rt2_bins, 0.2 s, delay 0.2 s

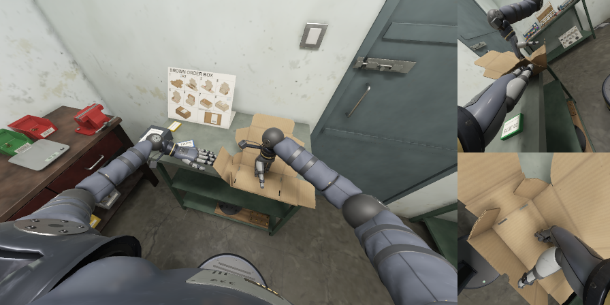R 481 -22 890, -59 -15 -80, 77 20 -60, 96, tips 15 -12 123, 21 107 124, 4 104 126, -12 107 122, -28 104 102. L 478 261 873, 5 -34 -94, -16 92 -34, 30, tips 55 -104 74, 26 -145 96, 5 -152 103, -18 -146 97, -39 -120 88. Base. Head 15 50. Camera 121 21 1473, 62 17 -76, 26 -97 0

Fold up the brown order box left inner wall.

0 128 128 128 128 128 128 0 128 128 128 128 128 128 128 129 128 128 128 128 128 128 128 137 108 137 129 128 118 175 128 128 128 128 128 128 128 128 127 128 128 128 128 128 128 128 128 128 128 128
